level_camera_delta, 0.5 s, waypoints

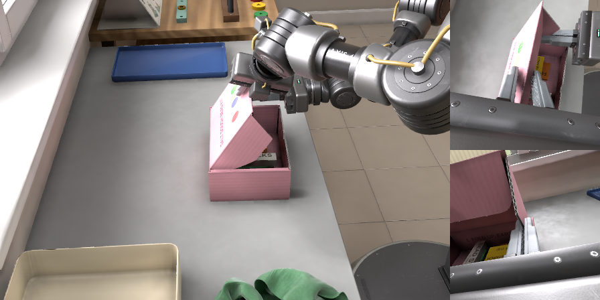R 42 666 1155, -100 4 -4, -5 -1 100, 2. L 31 587 1033, -25 73 63, 96 29 5, 23. Base. Camera 775, -1 58 82, 100 3 0

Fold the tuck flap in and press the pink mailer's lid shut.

R500503500499499496522 L496509501500500501498 B500500500
